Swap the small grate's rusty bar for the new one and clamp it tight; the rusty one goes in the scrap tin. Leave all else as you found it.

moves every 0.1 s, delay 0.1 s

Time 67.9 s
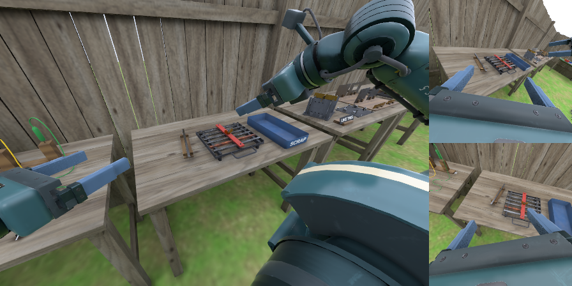C534 R525529345451557566565473571110e613537294 L448546307536516592593486466110e404597218 E458533

hold
R500497500 L500497500
R500490500e500491501 L500490500e500490501
R500482500e500482500 L500482500e500482500
R500477500e500478501 L500477500e499477501
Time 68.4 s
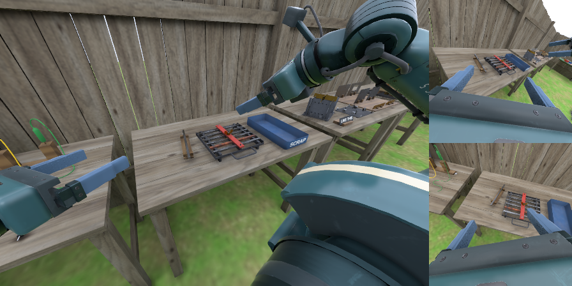C534 R525528345451557566565473571110e613537295 L448545307536516592593486466110e404597219 E458533

R500476500e499478503 L500476500e499477503
R500478500e499479502 L500478500e500479502
R500484500e501481497 L500484500e501483497
R500492500e502487494 L500493500e502490494
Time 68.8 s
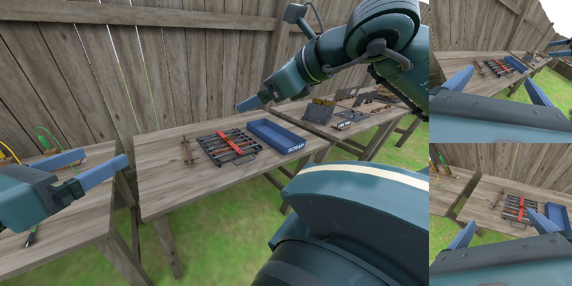C534 R525527345451557566565473571110e613537295 L448545307536516592593486466110e404596219 E458533

hold
hold
hold
hold
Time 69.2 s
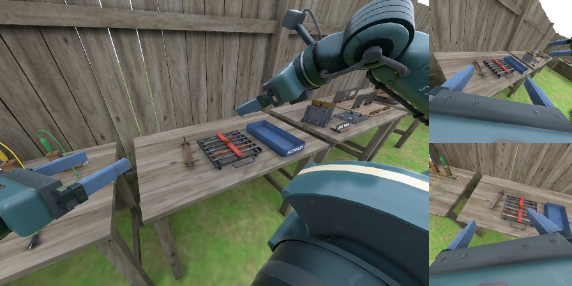C534 R525528345451557566565473571110e613537294 L448546307536516592593486466110e404597218 E458533

hold
B501498499
B502496498
B504492497
B506488496
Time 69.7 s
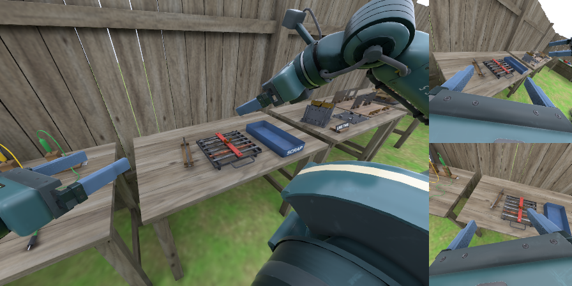C534 R525528345451557566565473571110e614537295 L448546307536516592593486466110e405597219 E458533

B508485494
B510482493
B511479492
B512476491
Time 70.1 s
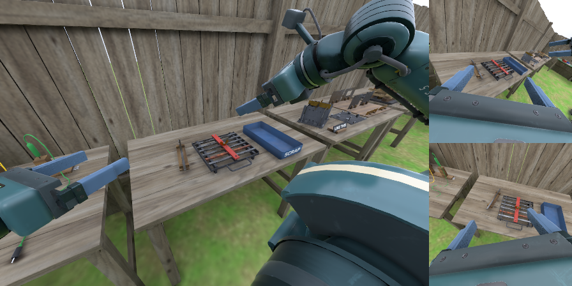C533 R525528345451557566565473571110e614537295 L448546307536516592593486466110e405597220 E458533

B514473490
B515471489
B516469488
B517466487
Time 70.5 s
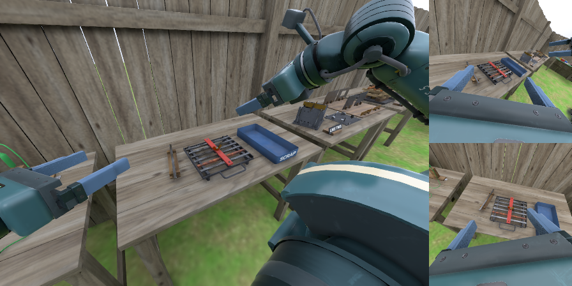C534 R525528345451557566565473571110e615537296 L448546307536516592593486466110e405597221 E458533

B518465487
B519464486
B520462485
B520461485
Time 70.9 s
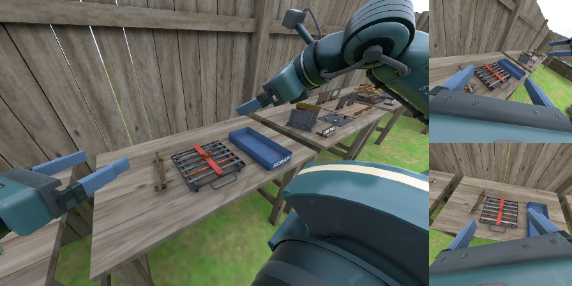C534 R525528345451557566565473571110e615537296 L448546307536516592593486466110e405597221 E458533

B520461486
B520462486
B520462485
B519462485
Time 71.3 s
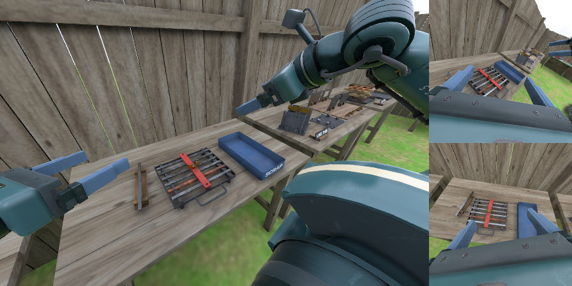C534 R525528345451557566565473571110e615537296 L448546307536516592593486466110e405597221 E458533

B519462486
B518464486
B518466487
B517467487
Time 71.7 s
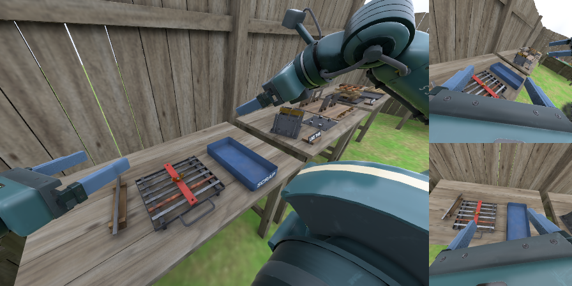C534 R525529345451557566565473571110e614537295 L448546307536516592593486466110e405597220 E458533

B516469488
B515471489
B514474490
B512477491
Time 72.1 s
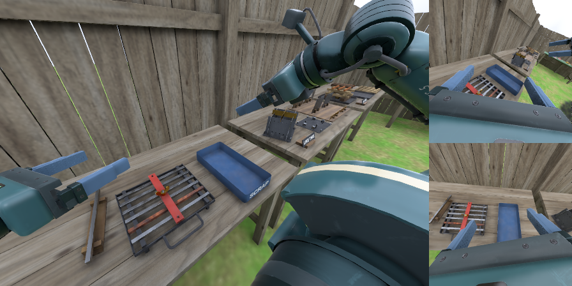C534 R525528345451557566565473571110e614537295 L448546307536516592593486466110e405597220 E458533

B510480492
R500500499 B509482494
B507486495
B506489496
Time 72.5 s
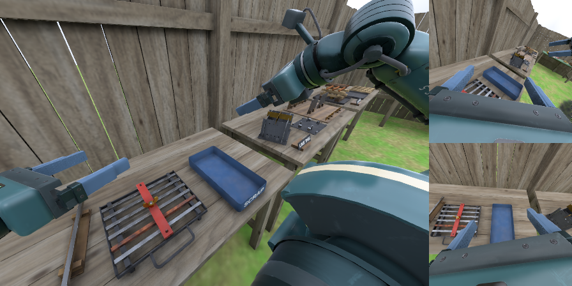C534 R525529345451557566565473571110e614537295 L448546307536516592593486466110e404597219 E458533

B504493497
B502496498
hold
hold
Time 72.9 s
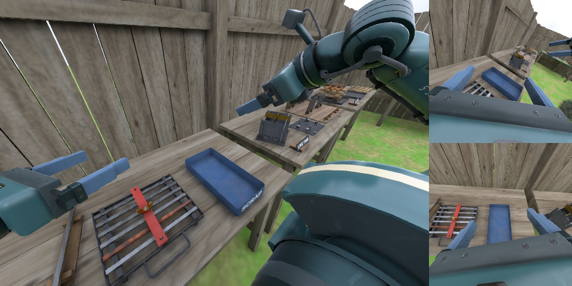C534 R525529345451557566565473571110e613537294 L448546307536516592593486466110e404597218 E458533

hold
hold
hold
E509502
E532508
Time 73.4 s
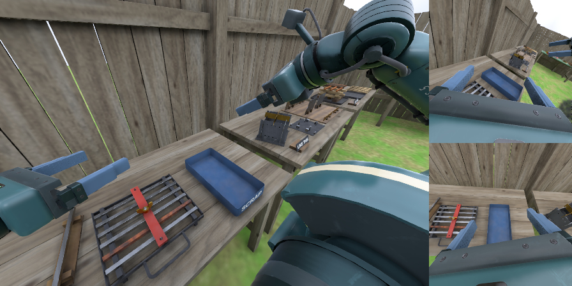C534 R525529345451557566565473571110e614537294 L448546307536516592593486466110e404597218 E458533

E563515
E588521
E596523
E582519
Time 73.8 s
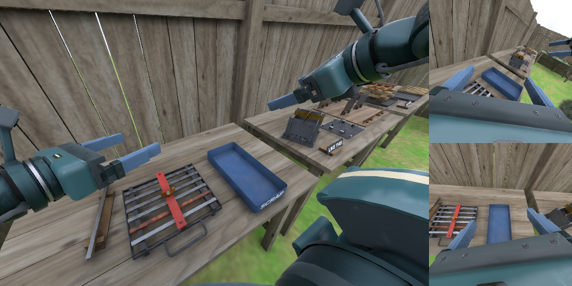C537 R555527335471557577581473551110e627536262 L471545319560516579580486442110e405596245 E474537

E552512
hold
hold
hold
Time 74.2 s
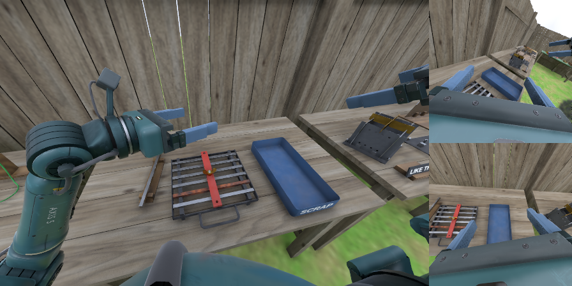C540 R578526320489557581591473531110e631534232 L493543324576516563565486425110e412594267 E487540

hold
hold
hold
R492506502498502502460 L493507500496499502460
R483514505495504504460 L485516500491497504460
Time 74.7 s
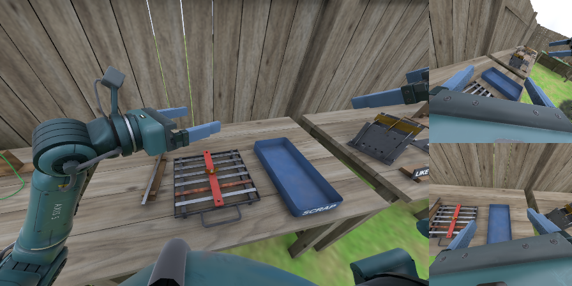C540 R577527320490558581592474530109e631534233 L492545324576518563565485426107e411594267 E487540

R472524509491507507460 L477526501486494506460
R465530511488510510460 L471533501481492508460
R464530511488511511460 L471532501481490508460
R468528510488511510460e481528588 L475527501483490508466
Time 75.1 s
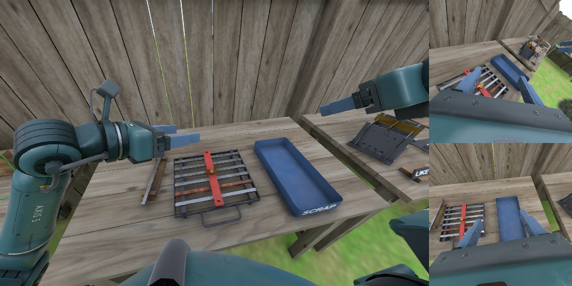C540 R564539324491569572597491521072e631535261 L481557324566541563575475439071e404592264 E487540

R469526509488511510460e474525578 L477525500483490508500
R463530510485515511462e467515570 L473529500482487509500
R456537512482519512500e461505562 L467533499480483511500
R452540513480522511500e461496553 L463535500479480513500
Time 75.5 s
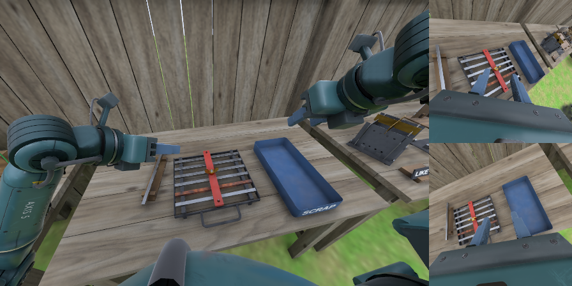C540 R547553329493583556599510498036e618542293 L468570324545566560589472463046e400588264 E487540

R451540512479524511500e461491543 L464535500481479514500e485482503
R451540512480525510500e460492537 L462536499483477514500e476474500
R452540512481525508500e457499534 L460537498485476514500e475471499
R452540512481525506500e453509531 L460536498488478513500e477472496
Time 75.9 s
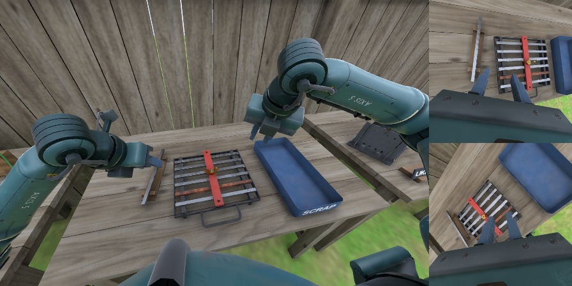C540 R526570335497595531589516458025e599540310 L451586323510587549599487502046e391578265 E487540

R452540512482525505500e451516527 L463534499491482512500e479474494
R453541512484523503500 L471527500495489508500e484484491
R455542512485521502500 L480519500
R463539510489515501500 L490510499500499500500
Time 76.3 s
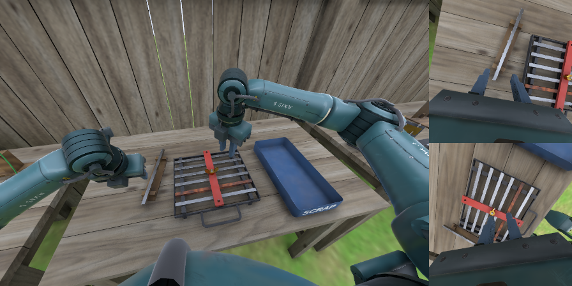C540 R506588340500600506568504427025e578547320 L438598323491591541598500520046e384572260 E487540

R473535507494509501500 L496503500
R485529505497505501500
R494525502 L501500500
R498515500
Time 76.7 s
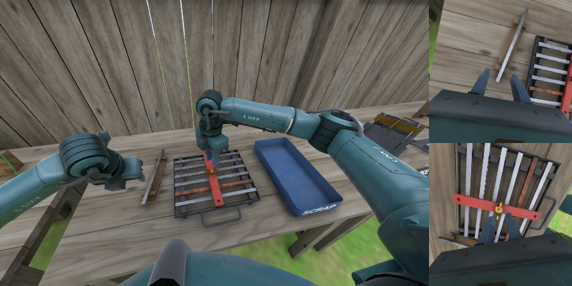C540 R498602342501600500561499421025e570554321 L437599323491591542598500521046e384572259 E487540

hold
hold
hold
hold
R500510502500501500500
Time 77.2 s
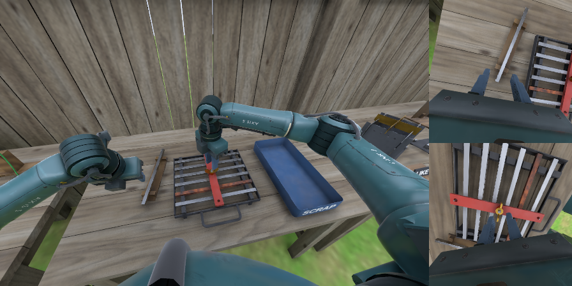C540 R498603342500600500561500421025e570554321 L437599323491591542598500521046e384572259 E487540

R500520503500503500500
R500523502
R500519501500498501500
R500511500500482501500
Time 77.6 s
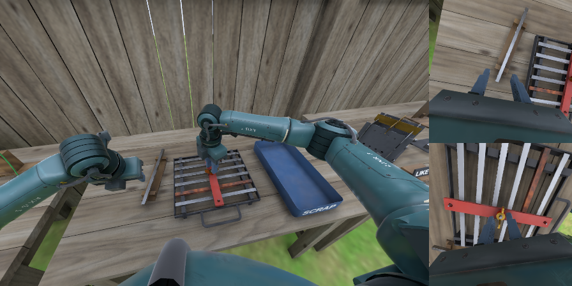C540 R498612343500600500560500420025e570559320 L437599323491591542598500521046e384572259 E487540

R501503501500466500500
R500500500500458500500
R500499500500457500504
R500499501500457500500
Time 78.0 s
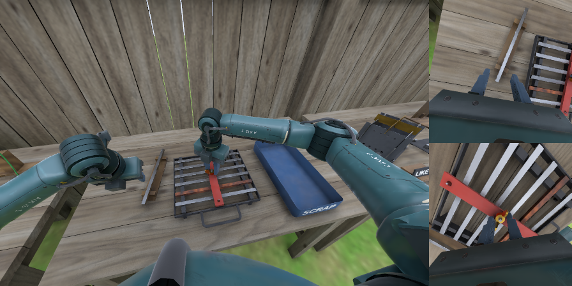C540 R498612343500600500594500466030e570557321 L437599323491590542598500521046e384572259 E487540

R500500500500456500503
R500500500500453500500
R500500500500449500503
R500500500500447500500
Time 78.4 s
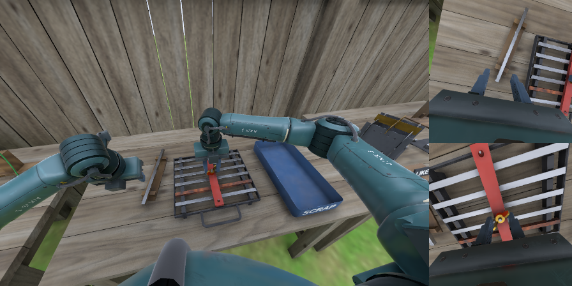C540 R498612343500600500593500536036e570555321 L437599323491591542598500521046e384572259 E487540

R500500500499447500503
R500500500499447500500
R500500500500450500527
R501500500500469500500
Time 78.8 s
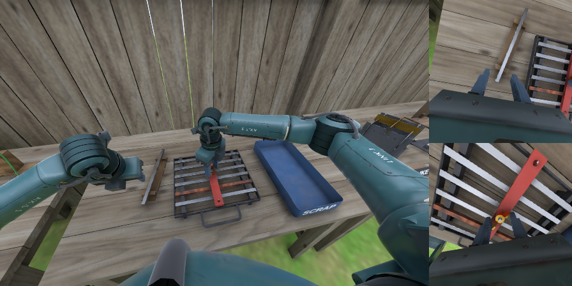C540 R498612343500600500541500591048e570554321 L437599323491591542598500521046e384572259 E487540

R501500500500489500500
R500500500
hold
hold
R500500492
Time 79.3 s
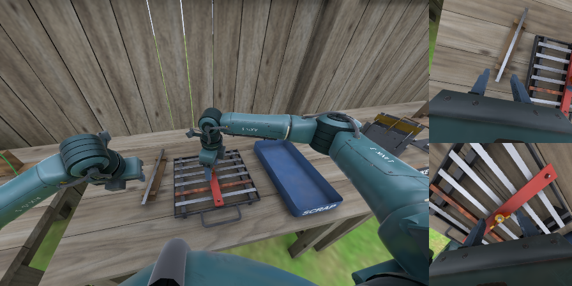C540 R498612343500600500532500595066e570554321 L437599323491591542598500521046e384572259 E487540

R499500485
R491500490
R482500499
R478500496
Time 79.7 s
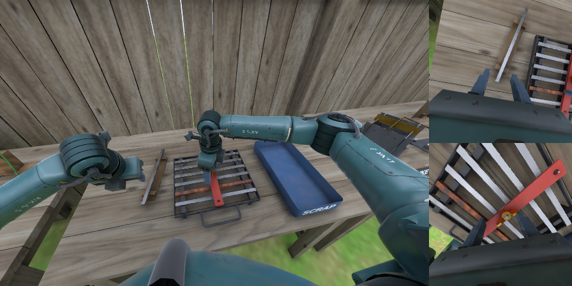C540 R496612340500600500532500595066e567554322 L437599323491590542598500521046e383572259 E487540

R481500488
R490499480
R499499477
R509500480
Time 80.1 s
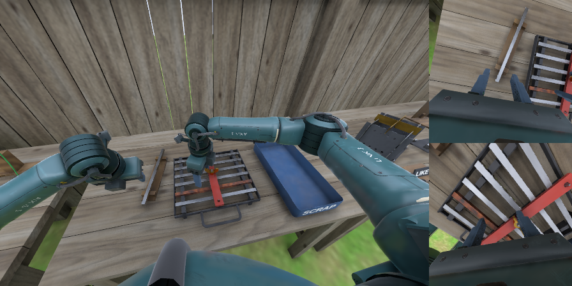C540 R490612334500600501532499595066e564555322 L437599323491591542598500521046e384572259 E487540

R518500487
R523500494
R524500500
R520500510
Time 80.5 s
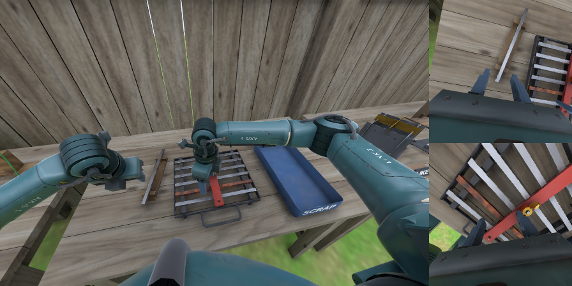C540 R497612329500600501532500595066e573555320 L437599323492591542598500521046e384572259 E487540

R512500520
R501500523
R490500521
R482499515
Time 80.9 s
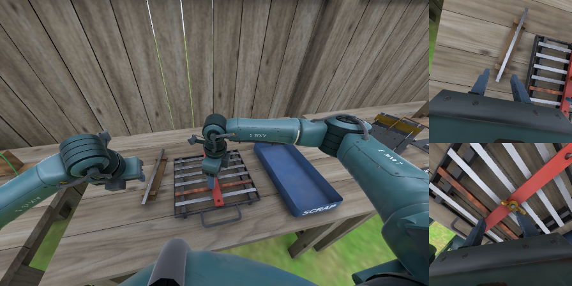C540 R500612337500600500532500595066e572554321 L437599323491590542598500521046e383572259 E487540

R479499509
R478499499
R480500489e483497503
R488500481
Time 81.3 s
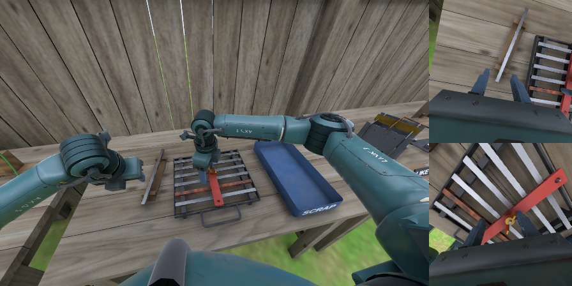C540 R492612339500600500532500595066e564553322 L437599323491591542598500521046e384572259 E487540

R497500477
R508500480
R518500486
R523500492
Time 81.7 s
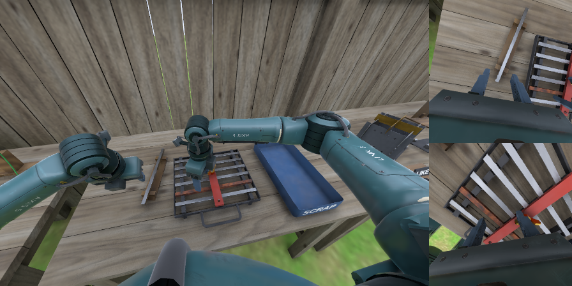C540 R492612331500600501532499595066e568553322 L437599323492591542598500521046e384572259 E487540

R524500498
R520500509
R513500518
R502500522
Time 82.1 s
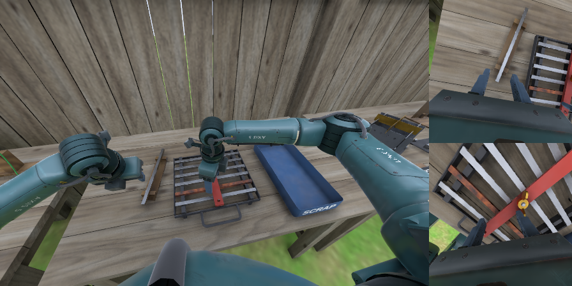C540 R500611332499600500532500595066e575553320 L437599323491590542598500521046e384572260 E487540

R492500522
R484500517
R480499510
R478499500
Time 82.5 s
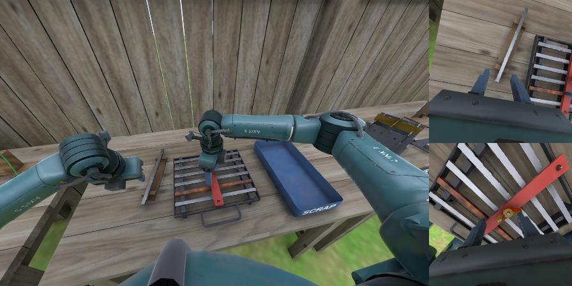C540 R497612339500600500532500595066e568553322 L437599323491591542598500521046e383572259 E487540

R478499491
R486500482
R495500477
R507500479
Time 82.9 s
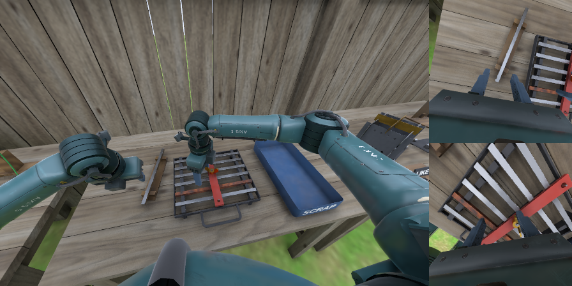C540 R490611335500600501532499595066e564553322 L437599323491591542598500521046e384572259 E487540

R517500485
R522500491
R524500496
R521500507
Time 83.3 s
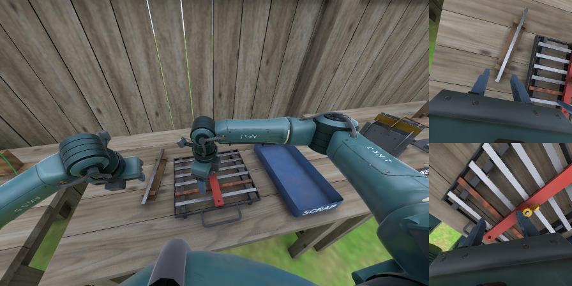C540 R496611329500600501532500595066e573553321 L437599323492591542598500521046e384572259 E487540

R515500518
R504500523
R494500523
R484500517
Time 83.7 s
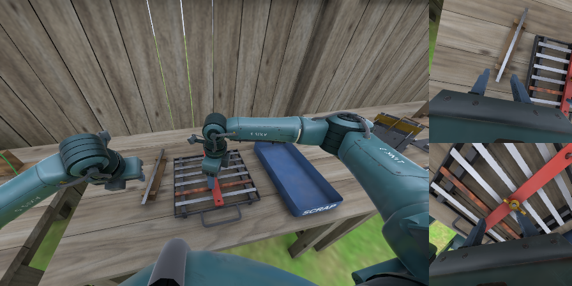C540 R501611336500600500532500595066e573553321 L437599323491590542598500521046e384572260 E487540

R480500510
R477499501
R478499492
R485500483
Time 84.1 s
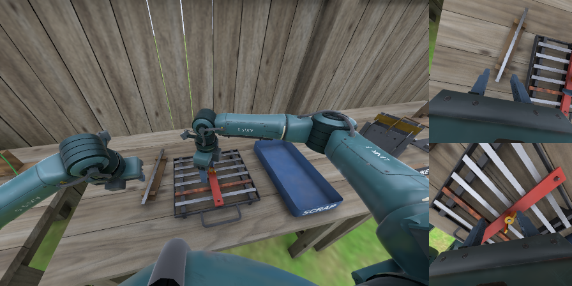C540 R492611339500600500532500595066e564553322 L437599323491591542598500521046e384572259 E487540

R494500478
R506500479
R516500483
R522500489
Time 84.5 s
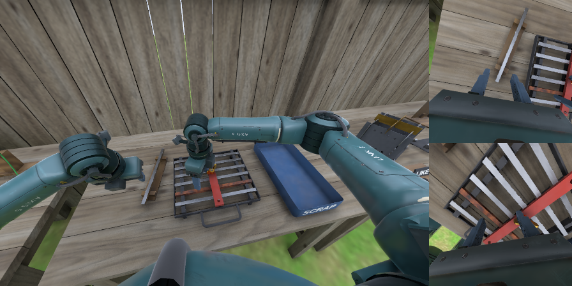C540 R491611331500600501532499595066e567553322 L437599323492591542598500521046e384572259 E487540

R523500495
R521500507
R516500517
R505500522
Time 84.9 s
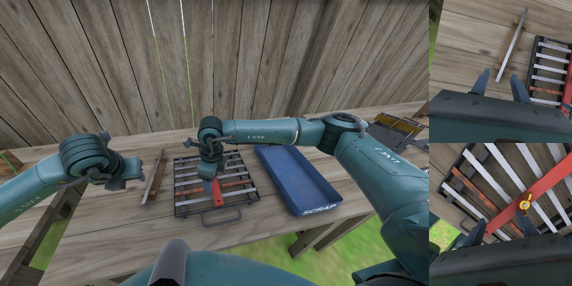C540 R500611331499600500532500595066e575553320 L437599323492590542598500521046e384572260 E487540

R498500524
R498500521
R502500518
R498499513500500500500
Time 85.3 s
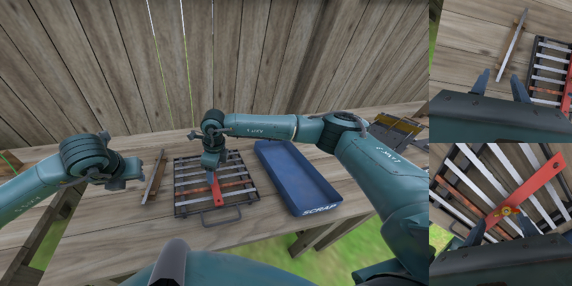C540 R501611340500600500532500595066e573553321 L437599323491591542598500521046e384572259 E487540

R491499507
R492500503
R497500501
hold
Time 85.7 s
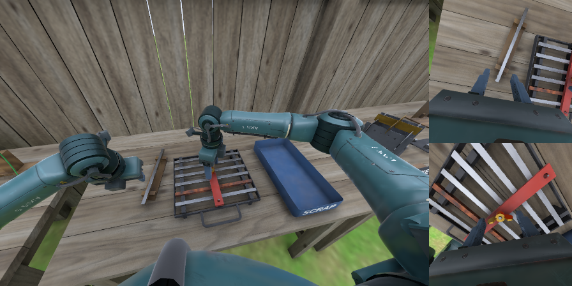C540 R499611343500600500532500595066e570553321 L437599323491591542598500521046e384572259 E487540

hold
hold
R500502500500502500500
R500503500500504500460
R499502499500503500460
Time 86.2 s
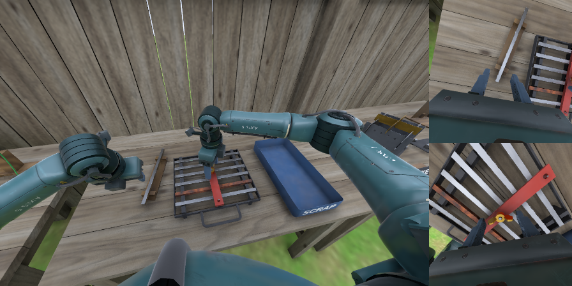C540 R498611343500600500534500594066e570553321 L437599323491591542598500521046e384572259 E487540

R499501499500501500460
R500500500500500500460
R501500500500500500490
R501500500500500500490
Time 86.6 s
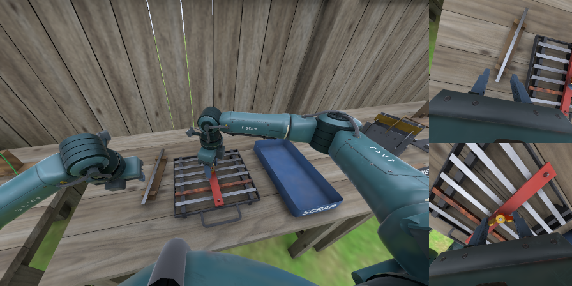C540 R498611343500600500536500593051e570553321 L437599323491591542598500521046e384572259 E487540

R500500500500500500490
hold
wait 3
R500500500500497500500
R500500500500490500500
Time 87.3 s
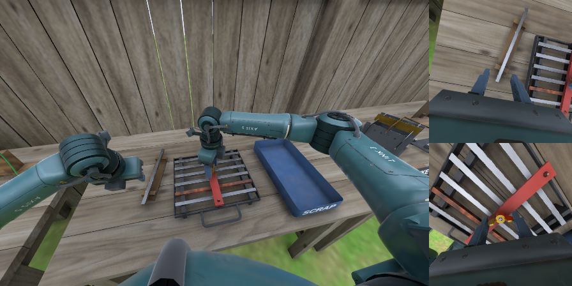C540 R498611343500600500534500594051e570553321 L437599323491591542598500521046e384572259 E487540

R500500500500485500500
R500500500500483500500
R500499500500486500500
R500496500500490500500
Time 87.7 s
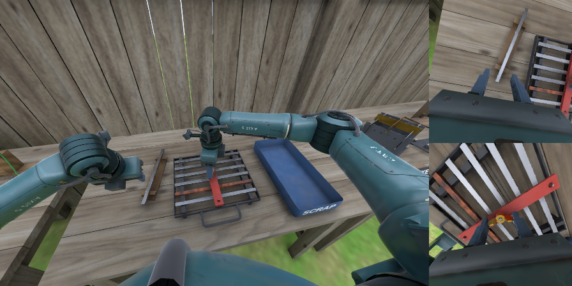C540 R498611343500600500512500599051e570552321 L437599323491591542598500521046e384572259 E487540

R500494500500492500500
R500494500500493500500
R500494500500493500500
R500494500500493500500
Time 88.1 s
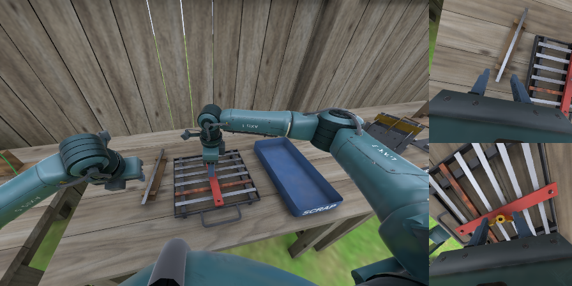C540 R498609343500600500500500600051e570551322 L437599323491591542598500521046e384572259 E487540

R500495500500494500500
hold
hold
R504496503 L510501503
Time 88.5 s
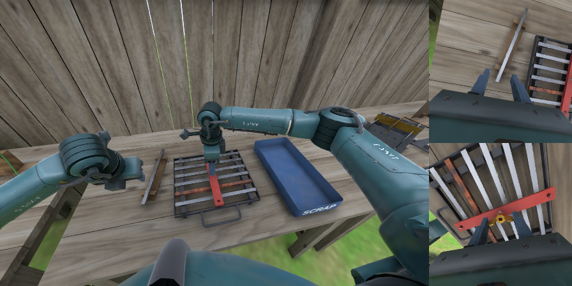C540 R498607343500600500495500600051e570550322 L437599323491591542598500521046e384572259 E487540

R510493507500499500500 L522502505
R521494515500498500500 L537503509e524501530
R532498523500497500500 L549504512e530490540
R541500529499495500500 L558505513e537483545
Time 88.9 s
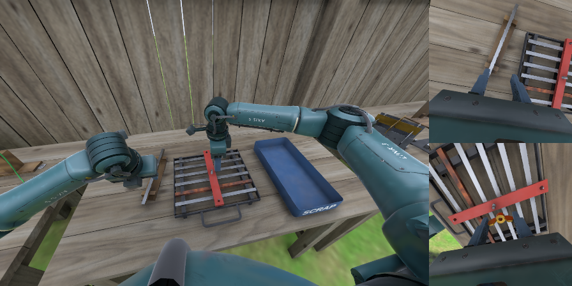C540 R507605349500600500492500600051e576549320 L452600327491591542598500521046e393572272 E487540

R547500533500494500500 L562506514e543485543
R549500534500494500500 L563506514e550492537
R547500533500494500500 L563506514e553489533
R540502528500495500500 L560506513e552488527
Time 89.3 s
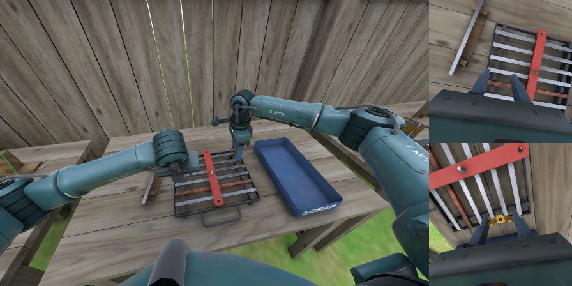C540 R528606364500600500483500599051e586548317 L480603333491590542598500521046e414566289 E487540

R531504522500497499500 L553505512e549495518
R523511517500498499500 L541504509
R517519512 L527503506
R511527507 L514502503
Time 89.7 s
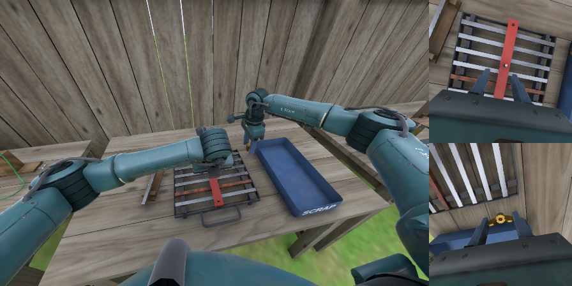C540 R539611372500600499479501598051e588550316 L498605337491590542598500521046e432565294 E487540

R505531503
R501532501501500500500
R500529500
R500522500
